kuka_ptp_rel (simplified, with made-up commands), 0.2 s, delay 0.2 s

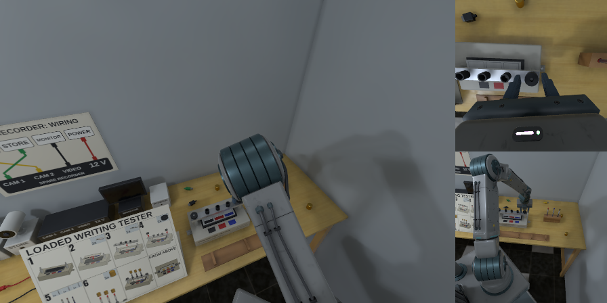R joints -57 45 -29 103 43 34 130, 500 328 880, 10 13 -99, 78 -62 -1, 44. Torso joints 549. Base. Camera 3 182 1571, 72 29 -63, 38 -93 0

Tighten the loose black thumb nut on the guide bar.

PTP_REL {A1 0.24, A2 0.94, A3 0.21, A4 -2.06, A5 -3.05, A6 2.61, A7 -2.49}
